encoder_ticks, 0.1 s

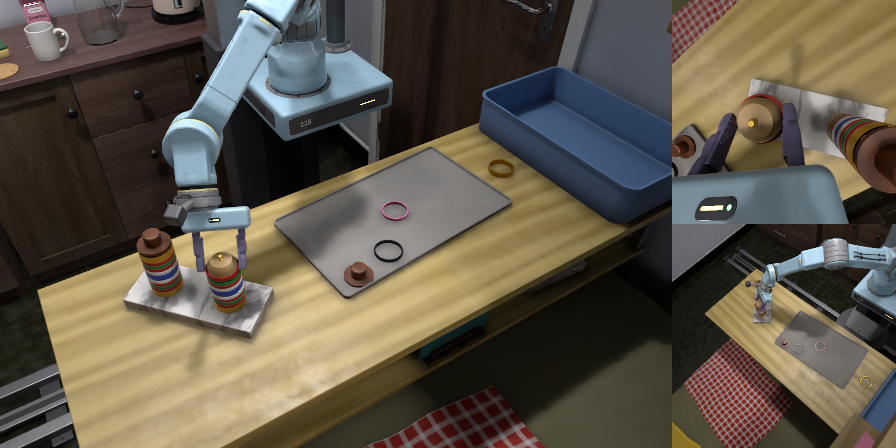R joints 22 55 -36 86 79 40 85, 597 -453 117, 56 -27 -78, -42 -91 0, 54. Torso joints 541. Base. Camera 1245 -585 775, -64 37 -68, 51 86 -2
2297,2670,1634,3026,2952,2500,3012,54,541,0,0,2048

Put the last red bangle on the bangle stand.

2298,2671,1633,3024,2946,2504,3017,50,541,0,0,2048
